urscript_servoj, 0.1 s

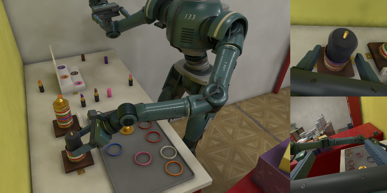R joints 43 47 -15 122 -62 56 -23, 398 -98 382, 15 99 -7, 99 -15 -8, 110. L joints 62 30 -64 62 -111 32 -7, 725 161 81, 72 -43 -55, -51 -86 0, 75. Torso joints 417. Base. Camera 890 762 703, -49 -65 -59, -80 60 0
servoj([0.7550, 0.8273, -0.2673, 2.1265, -1.0839, 0.9848, -0.3973]) # right
rq_move(0) # right
servoj([1.0871, 0.5280, -1.1090, 1.0905, -1.9289, 0.5607, -0.1166]) # left
rq_move(80) # left
set_torso([0.417])
set_base([0.000, 0.000, 0.0000])

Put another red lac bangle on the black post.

servoj([1.0288, 0.6790, -1.1004, 1.3252, -2.0163, 0.5790, 0.0259]) # left
